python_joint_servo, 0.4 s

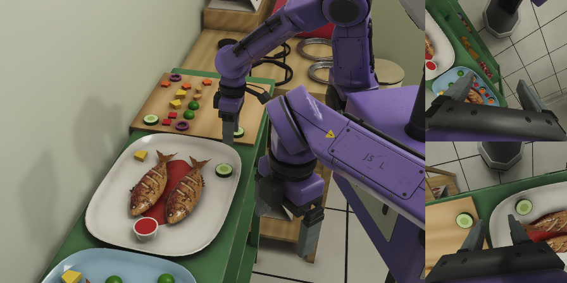R joints 169 -13 -33 135 41 -53 -11, 330 -374 76, 2 4 -100, 45 89 5, 52. L joints 155 41 62 111 -4 -114 119, 370 140 266, 0 0 -100, -37 93 0, 94. Torso joints 770. Base. Camera 589 638 844, -16 -78 -61, -98 21 0
right.servo_j([2.951, -0.223, -0.576, 2.365, 0.724, -0.926, -0.189])
right.gripper.move(0.052)
left.servo_j([2.704, 0.712, 1.079, 1.944, -0.062, -1.984, 2.073])
left.gripper.move(0.094)
torso.move(0.770)
base.move(0.000, 0.000, 0.000)

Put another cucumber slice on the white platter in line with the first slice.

right.servo_j([2.876, -0.114, -0.788, 2.330, 0.627, -0.860, -0.388])
left.servo_j([2.703, 0.711, 1.078, 1.942, -0.063, -1.984, 2.073])
